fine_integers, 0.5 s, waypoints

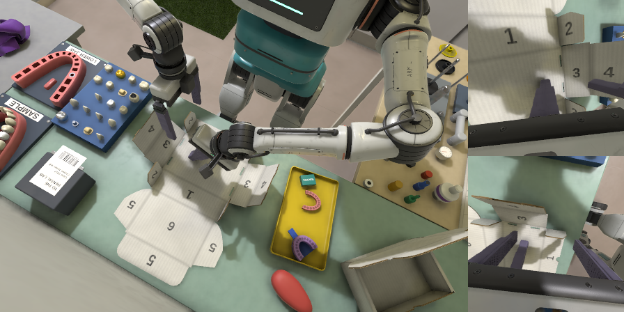R 400 -123 908, 5 13 -99, -100 -6 -6, 128. L 462 -56 837, 3 -50 -86, 5 -86 50, 0. Camera 705 143 1541, -39 -13 -91, -49 87 9
39958,-12272,90775,-21962,20642,782,12791,46234,-5572,83706,26136,684,183,0

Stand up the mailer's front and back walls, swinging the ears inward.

40328,-12316,87364,-21966,20647,801,12791,46235,-5469,81846,26225,692,153,1
